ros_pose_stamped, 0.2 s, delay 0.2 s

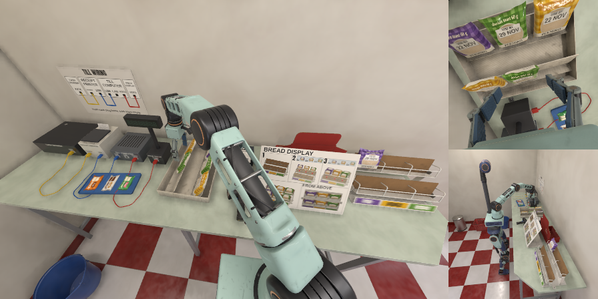R 543 442 158, -1 6 -100, -100 5 1, 110. Base. Camera 1 145 726, 71 8 -70, 12 -99 0
pose: {position: {x: 0.5431, y: 0.4421, z: 0.1575}, orientation: {x: -0.689, y: 0.724, z: 0.023, w: 0.017}}
gripper: {position: 0.1095}
base: {forward: 0.0000, left: 0.0000, turn_left: 0.000}

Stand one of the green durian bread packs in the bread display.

pose: {position: {x: 0.5448, y: 0.4434, z: 0.1410}, orientation: {x: -0.690, y: 0.723, z: 0.024, w: 0.023}}
base: {forward: 0.0000, left: 0.0001, turn_left: 0.000}
